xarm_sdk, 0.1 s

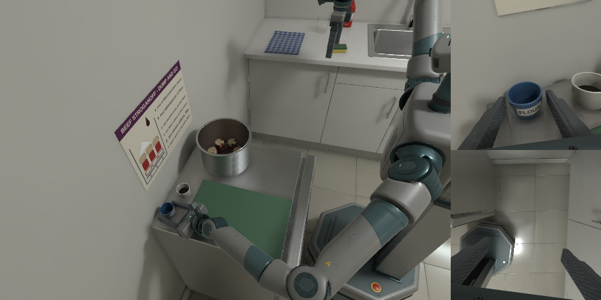R 450 -354 343, 0 0 -100, 0 -100 0, 128. L 815 537 20, 93 -6 -36, -7 -100 0, 72. Base. Camera 283 869 939, 38 -57 -73, -88 -47 -9
right.set_servo_cartesian([450.1, -353.7, 343.0, -180.0, 0.1, -0.1])
right.set_gripper_position(850)
left.set_servo_cartesian([814.9, 536.5, 19.8, -179.3, -68.7, -4.6])
left.set_gripper_position(475)
base.move(0.0, 0.0, 0.0)

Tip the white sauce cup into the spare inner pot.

right.set_servo_cartesian([450.1, -353.5, 343.1, -180.0, 0.0, -0.1])
left.set_servo_cartesian([815.6, 536.1, 20.4, -179.2, -68.8, -4.7])
base.move(0.1, -0.1, 0.0)
